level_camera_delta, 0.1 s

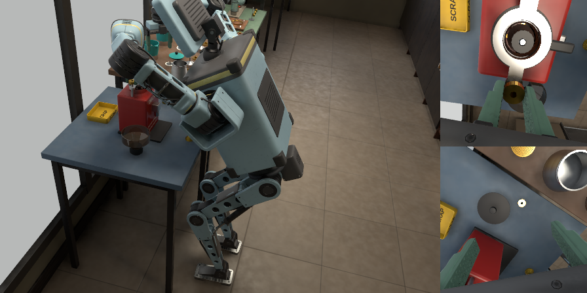R -209 783 1798, -1 100 0, 85 1 52, 95. L -282 805 1494, 0 100 -1, 96 0 -30, 26. Base. Camera 1837, 5 59 80, 100 -9 0

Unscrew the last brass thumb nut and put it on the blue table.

R492500468500500500500 L490482494500501500474 B500500500
